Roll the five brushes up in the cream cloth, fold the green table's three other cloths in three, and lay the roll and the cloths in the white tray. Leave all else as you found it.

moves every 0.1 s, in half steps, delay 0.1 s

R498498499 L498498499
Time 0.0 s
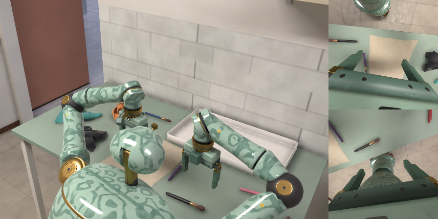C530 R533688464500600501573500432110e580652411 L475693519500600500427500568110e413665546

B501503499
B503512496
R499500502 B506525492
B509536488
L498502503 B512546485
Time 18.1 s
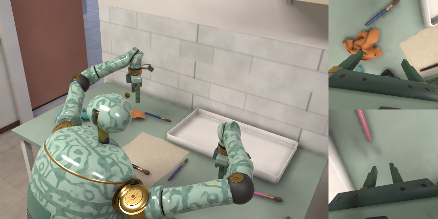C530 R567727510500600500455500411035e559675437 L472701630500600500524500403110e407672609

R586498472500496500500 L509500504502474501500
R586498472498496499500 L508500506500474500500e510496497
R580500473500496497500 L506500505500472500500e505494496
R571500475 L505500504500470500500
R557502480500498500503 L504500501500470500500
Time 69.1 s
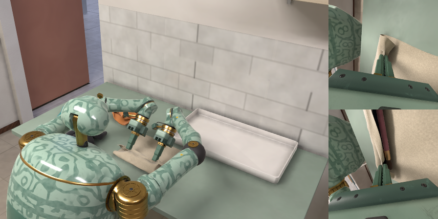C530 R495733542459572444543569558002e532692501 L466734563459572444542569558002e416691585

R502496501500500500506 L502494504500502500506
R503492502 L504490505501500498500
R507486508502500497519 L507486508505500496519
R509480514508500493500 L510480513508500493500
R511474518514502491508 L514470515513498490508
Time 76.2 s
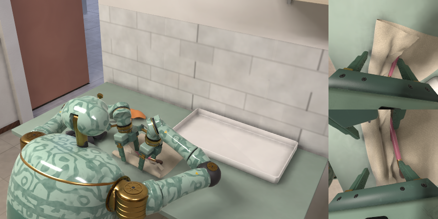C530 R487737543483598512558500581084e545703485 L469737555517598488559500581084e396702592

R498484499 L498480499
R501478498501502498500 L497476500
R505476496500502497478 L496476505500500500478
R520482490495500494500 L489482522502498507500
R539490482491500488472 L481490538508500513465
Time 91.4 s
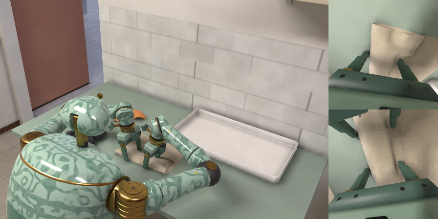C530 R492740548483598512558500581082e544702485 L472740560517598488559500581085e396703592

hold
R498500499500500500495 L500498497500500500495
R498498496 L499498494
R495498494500502500495 L498498493501500498495
R495498494500502500495 L496498492501500498495
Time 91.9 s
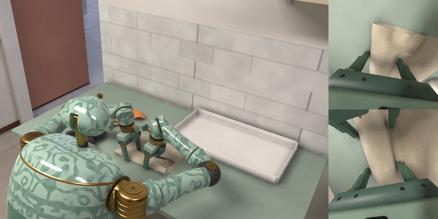C530 R491740548483598512559500581073e545702485 L472740560517598488559500581078e396703592

R495498494500500500495 L495498494500500500495
R496498495500500500494 L496498495500500500495
R496500495500500500495 L496498495500500500495
R495500494500500500495 L495500494500500500495
R495498494500500500495 L495500494500500500495
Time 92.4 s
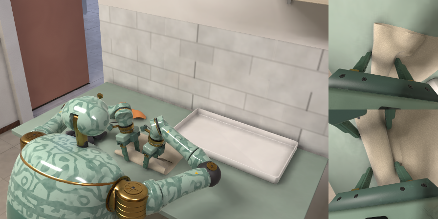C530 R490740547483598512559500581061e545703485 L471740558517598488559500581065e396703592

R495498494500500500495 L495498494500500500495
R496498492500500500495 L495498494500500500495
R496498492 L495498494500500500495
R495500494500500500495 L496500495500500500495
R496500495 L495500494500500500495
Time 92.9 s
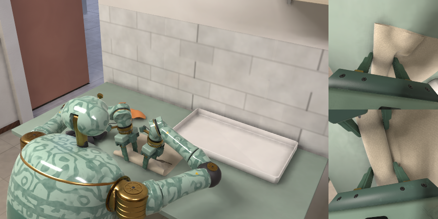C530 R489740545483598512559500581054e545703485 L470740557517598488559499581054e395703592

R496498495500500500495 L496498492
R496498495 L496498492500500500495
R496498495 L495500494
R494500495 L495500494500502500495
R494500495 L495500494
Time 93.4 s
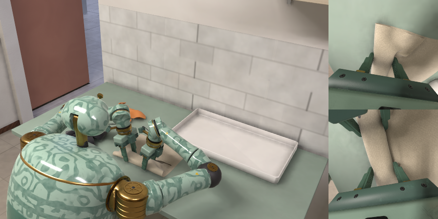C530 R488740544483598512559500581054e545703484 L469740555518598488558499581050e395703592

hold
R498498499 L498498496
hold
hold
hold
hold
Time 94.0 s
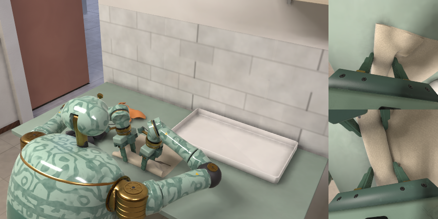C530 R488740543483598512559501581054e545703484 L468740555518598488558499581050e395703592

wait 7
L500500497499500502505
hold
hold
R498496499496500502500 L500498497495502504500
R498494499491500506500 L500496497490502507500
R498492499487500510500 L498494496486500512500
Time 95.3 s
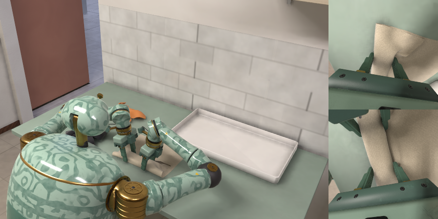C530 R488740543482598510559502581054e545703484 L468740555516598486558502581050e395703592

R498492499482500514500 L498492496482500514500
R498490499481502516500 L498492496480500513500
R497490498481502516500 L498492496480500513500
R497490498481500516500 L498492496479500514500
R497490498479500514500 L498492496479500514500
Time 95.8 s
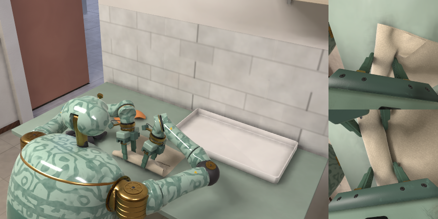C530 R487738543471595495557522579054e543703487 L468738554505595470557522579050e398703591

R497490498479502514500 L498492496479500514500
R497490498481502516505 L496492495481500516500
R498490499481502516500 L498492493481500516500
R498492499481502516500 L498494493479500514500
R498492499481502516500 L498494496479500514500
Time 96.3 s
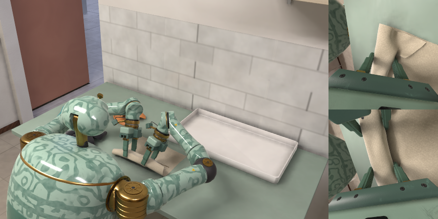C530 R487736542456586474551547572054e541702491 L468736554490587451552547572050e402703590

R498492499479502514500 L498494496479500514500
R498492499479502514500 L498494493479500514500
R498492499482502514500 L496496495481500516500
R498492499482502514500 L498496496481500516500
R498492499479502514500 L498494496479500514500
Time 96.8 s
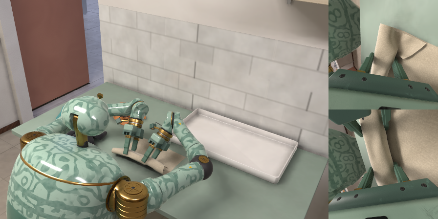C530 R487734542446575461545565562054e538702494 L467734553480575437545564562050e406703589

R497492500479502514500 L498494496481500516500
R497494500481502516500 L498496496481500516500
R498494499481502516500 L499496494481500516500
R498494499480502513500 L498496496482500514500
R497494500484500511500 L498496496484498511500
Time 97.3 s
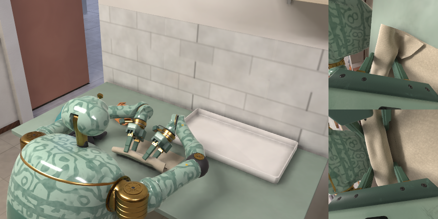C530 R486733541437558448535581548054e535703498 L467733553470558424535581548050e411704587

R497496500490500507500 L498498496490498507500
R497498500495502504500 L500498497495500504500
R498498499499502502505
hold
hold
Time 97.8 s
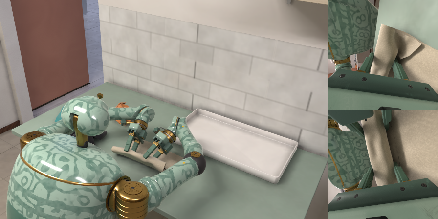C530 R486732541434549444530586541053e533703500 L467733553467549419530586541050e412704586

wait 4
R497498500
R497496500500502500510
R499494502
R504492505501500498500 L500500497500500500505
R517482518509500494500
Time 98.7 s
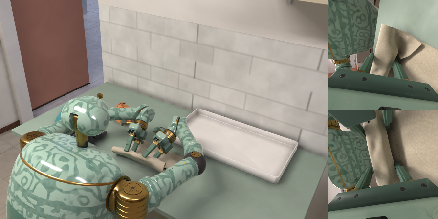C530 R486732541433549444530587540063e533703500 L467733552467549420529586541050e413704586

R527476528517502490500
R525474524522504487500
R514478511524502485500
R506480499526500482500
R499484494530500480500
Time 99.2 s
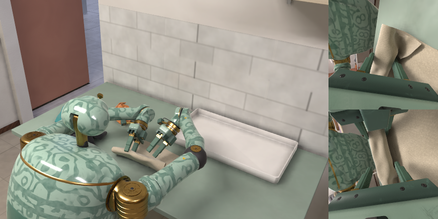C530 R492726547438563453538576552063e534695500 L467733552467549419529586541050e413704586

R497486490530502480500
R496486489530502480497
R493488490530500480500e522506471
R493490490530500480496
R493492490530502480500 L498498499
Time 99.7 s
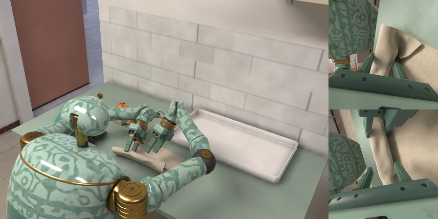C530 R491723545452584475550550570060e541695492 L467733552467549419529586541050e413704586

R493492490530502480500
R492496491530502480500
R492498491527502480496
R490500493527500480500
R489502494528500479500
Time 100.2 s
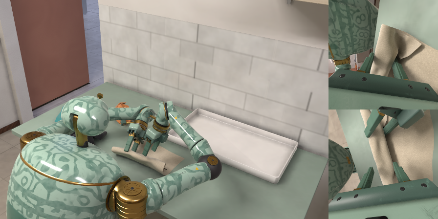C530 R489722543469595501559518579055e545695485 L467733552467549419529586541050e412704586

R488502496528500479500
R488500496528500479497
R487502498528500479500
R487502498528500479500 L498498499500500500495
R490502497522500484500
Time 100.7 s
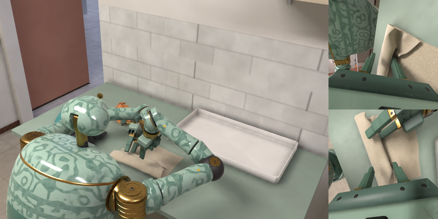C530 R486722542488595528559484579052e546693483 L467733552467549419529586541045e412704586

R496500499510500493500 L500500500500500500495
hold
R500500500500500500497 L498498499500500500497
hold
hold
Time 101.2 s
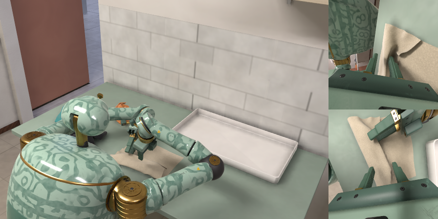C530 R485723542495593537557472577049e546693483 L467733552467549419529587541032e412704586

hold
hold
hold
hold
L507492508501500498503
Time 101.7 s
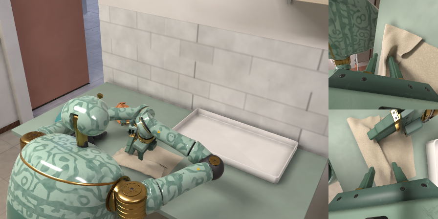C530 R485723542495593537557472577049e546693483 L467733552467549419529587541032e412704586

R500498497497500500505 L512486517504500498508
R502498497494500501500 L516480522508500493500
R504498495494498501508 L516478522512500491507
R501498496492498501500 L509480514516500489500
R501498496492500501505 L503482502521500486506
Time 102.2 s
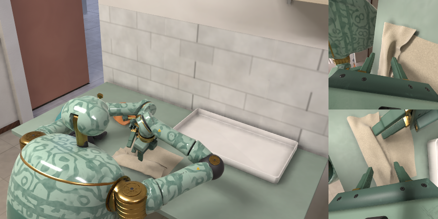C530 R485723541494594534557475578059e546692483 L470729557469555422533583545047e415698585

R500500497493500502500 L497484498526500482500
R500502497493500502503 L494486495527500480506
R500502497493502502500 L493488492528500479500
R500502497493502502504 L494490491528500479506
R500502497493500502500 L494492491528500479500
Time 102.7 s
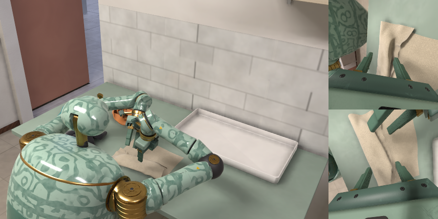C530 R486723541492596527558482579067e546692484 L470725557480575437545564562059e408695588

R500502497493500502505 L493494492527500480507
R500502497492500504500 L492496491528500479500
R500502497492500504507 L493498490528502479509
R498504499492500504500 L492500487528502479500
R497508498492500504508 L489504484528500479509
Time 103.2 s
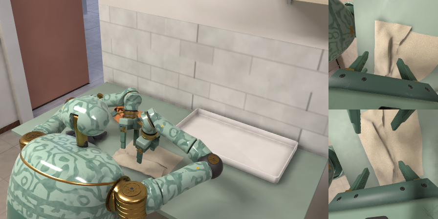C530 R486724540489597520558490580083e545693484 L468724554497592460555535576081e401694591

R497510498492500507500 L488510483528500479500
R500510497492500507503 L486512482527500480504
R501510498494500505500 L489510484521500486500
R498506499495500504500 L491506488514500491500
L495502494508500496500
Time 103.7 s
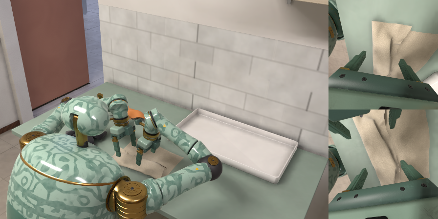C530 R486727540484598513559499581094e545695485 L465727550515598484559504581094e396695592

hold
hold
R500500500
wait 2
R501498498 L500500500
hold
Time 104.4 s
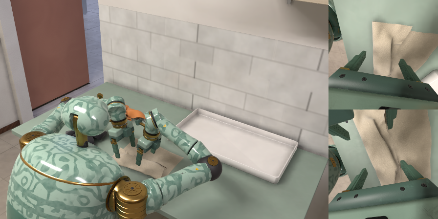C530 R486727540483598512559500581094e545695485 L464727549517598488559500581094e395695592

hold
hold
R498508499 L498508499500500500497
R500518500 L500518497500500500495
R500528500 L498530499500500500496
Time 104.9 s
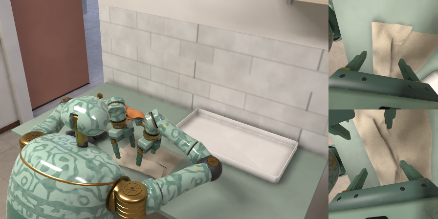C530 R486729540483598512559500581094e545696485 L464729549517598488559500581089e395695592

R500534500 L498534499
R500532500500502500500 L498532499
R500528500 L498528499501500498500
R498522499 L498522499
R498518499 L498518499
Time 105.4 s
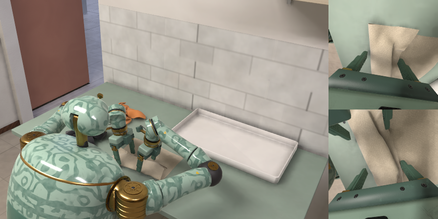C530 R486737541483598512559500580094e545701484 L464737549517598488559500581087e394701592

R498512499 L498512499
R498506499 L500506497
hold
L500500500
hold
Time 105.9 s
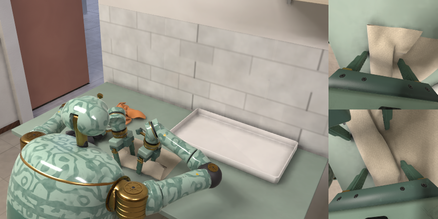C530 R486740541483598512559500580094e545703484 L464740549517598488559500581087e394703592

hold
R498500499502498501495 L498498496500500500495
R498500496 L496498495
R495500494500500500495 L496498495499500502494
R493498492
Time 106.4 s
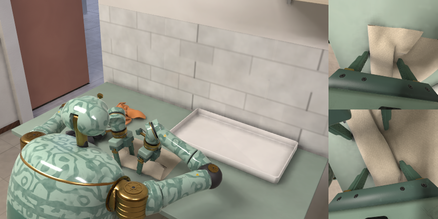C530 R486740540483598513559500581084e546703483 L464740549517598488559500581076e394703592

R494498491500500500495 L497498498500500500495
R496498492 L496498495
R495500494500500500495 L496498495500500500495
R493500492 L496500495
R494498491500500500495 L498500496500500500495
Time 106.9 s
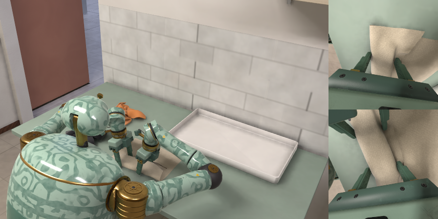C530 R484740538483598513559500581074e546704483 L463740548517598487559501581066e394703592

R494498491 L498498496
R495498494500500500495 L496498495500500500495
R495498494
R495498494500500500495 L496500495500500500495
R493498492 L496500495
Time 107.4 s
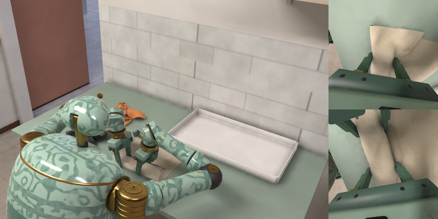C530 R483740536483598512559500581063e546704483 L463740547517598487559500581054e394703592

R495500494 L496500495500502500495
R495500494500502500495 L496500495
R495500494500502500495 L496500495500500500495
R495500494500502500505 L496500495
R496500495 L498500496
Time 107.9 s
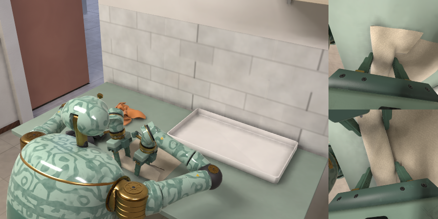C530 R481740535483598512558500581062e546704483 L462739546517598488559500580053e394703592

R498500499500502500505
hold
R498500499500502500505
hold
hold
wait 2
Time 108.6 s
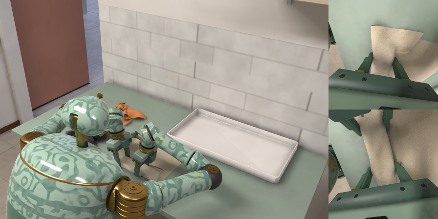C530 R481740534483598512558500581062e546704483 L462739546517598488560500580053e394703592

hold
hold
hold
L500500497500498500505
hold
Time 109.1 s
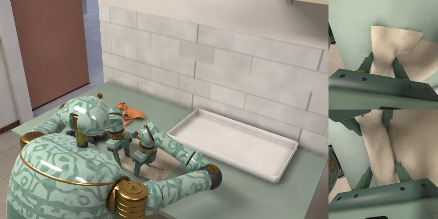C530 R481740534483598512558501581062e546704483 L462739546517598488560500580053e394703592

hold
hold
R500500500503502500505
hold
hold
hold
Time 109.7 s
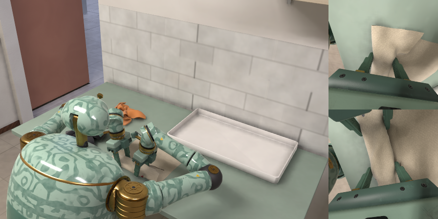C530 R481740534483598512558500581061e546704483 L462739546517598488559500581052e394703592

hold
R499500502500502500500
hold
hold
R500500500
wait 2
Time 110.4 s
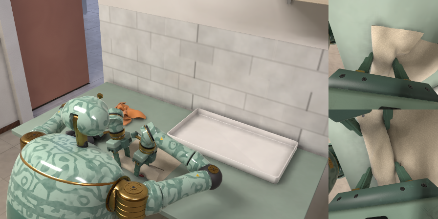C530 R481740534483598512558500581061e546704483 L462739546517598488559500581053e394703592

hold
hold
hold
hold
hold
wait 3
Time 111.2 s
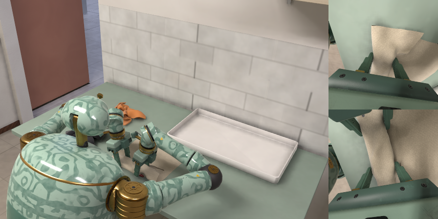C530 R481740534483598512558500581061e546704483 L462739546517598488559500581053e394703592

hold
hold
hold
hold
hold
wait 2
